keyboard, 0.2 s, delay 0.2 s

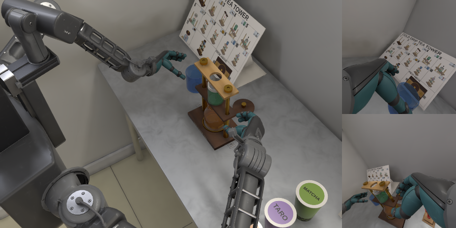R 114 938 702, -50 57 65, 79 -1 61, 40, tips 15 19 124, 23 74 125, 6 74 125, -10 40 66. L -41 1077 1098, 85 53 -2, -3 0 -100, 96, tips 15 12 123, 21 -104 125, 4 -106 125, -12 -107 122. Base. Camera 2010, -6 78 62, 100 8 0

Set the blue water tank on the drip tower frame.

R> x1 L> d15 f14 s1
